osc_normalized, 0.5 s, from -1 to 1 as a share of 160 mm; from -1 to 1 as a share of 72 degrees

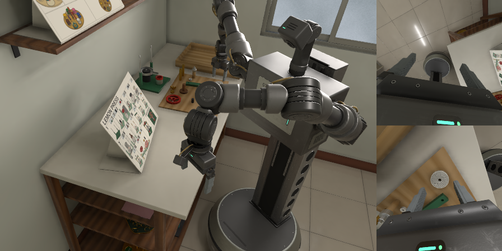R -159 -639 62, 0 0 -100, -25 97 0, 68. L 606 102 289, 0 0 -100, 0 -100 0, 110. Base. Camera 1032 587 1001, -49 -62 -62, -81 59 5

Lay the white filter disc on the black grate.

[-0.022, 0.014, -0.058, 0.000, 0.000, 0.000, -0.24, 0.000, 0.000, 0.000, 0.000, 0.000, 0.000, -1.00, 0.000, 0.000, 0.000]
